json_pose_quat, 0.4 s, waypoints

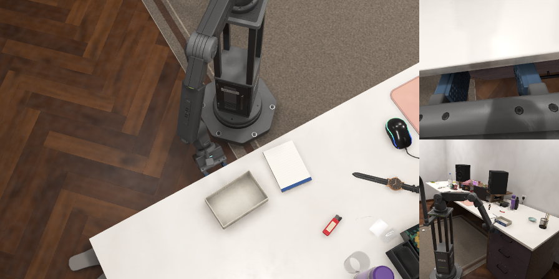R 560 82 686, 57 57 -60, 71 -70 1, 56. Camera 1000 255 2258, -33 -14 -93, -28 96 -5
{"arm": {"position": [0.560, 0.082, 0.686], "rotation": [0.169, -0.825, -0.345, -0.414], "gripper": 0.056}}

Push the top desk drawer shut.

{"arm": {"position": [0.529, 0.051, 0.694], "rotation": [0.166, -0.844, -0.342, -0.377], "gripper": 0.094}}
